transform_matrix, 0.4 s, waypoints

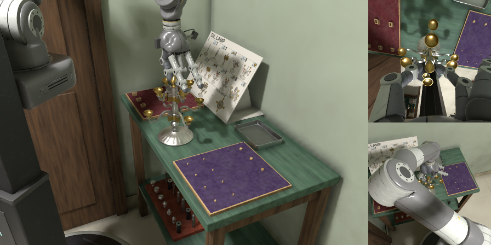R 441 -255 246, 0 -2 -100, -52 -85 2, 32, tips 0 -29 176, 30 122 159, 0 27 179, -30 123 158. Base. Camera -516 -772 712, 77 38 -51, 44 -90 -1
matrix: 0.852 -0.523 -0.004 0.441 -0.523 -0.852 -0.021 -0.255 0.008 0.020 -1.000 0.246; gripper: 0.032; thumb: 0.000 -0.029 0.176; index: 0.030 0.122 0.159; middle: 0.000 0.027 0.179; ring: -0.030 0.123 0.158
base: 0.000 0.000 0.000

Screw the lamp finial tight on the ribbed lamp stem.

matrix: 0.852 -0.524 -0.004 0.442 -0.524 -0.851 -0.021 -0.255 0.008 0.020 -1.000 0.245; gripper: 0.020; thumb: 0.000 -0.023 0.175; index: 0.030 0.125 0.157; middle: 0.000 0.021 0.178; ring: -0.030 0.126 0.156
